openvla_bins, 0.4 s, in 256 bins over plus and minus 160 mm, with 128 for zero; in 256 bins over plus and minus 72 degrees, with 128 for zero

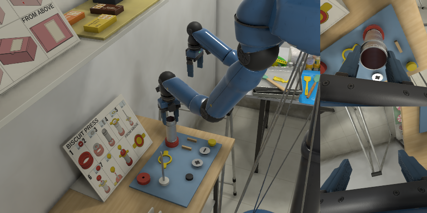R 183 -190 1817, 8 82 57, -53 52 -67, 94. L 48 64 1669, 8 82 57, 94 -25 23, 50. Base. Camera 1165, -8 -82 -57

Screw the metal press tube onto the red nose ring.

128 128 128 128 128 128 255 127 121 123 128 128 128 116 128 128 128
